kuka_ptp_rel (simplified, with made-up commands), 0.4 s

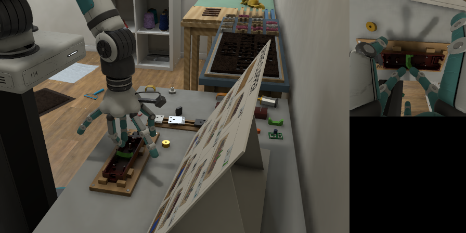R joints 14 22 126 0 32 119, 466 -103 874, 0 0 -100, -69 -73 0, 122, tips 0 -78 147, 111 -36 129, 7 10 146, -69 95 129, -11 -4 147. Torso joints 670. Base. Camera 842 -751 1364, -30 81 -50, 94 34 0

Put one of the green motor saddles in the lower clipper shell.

PTP_REL {A1 -1.95, A2 -1.10, A3 -0.16, A4 0.36, A5 1.44, A6 0.16}
GRIP(122.3)
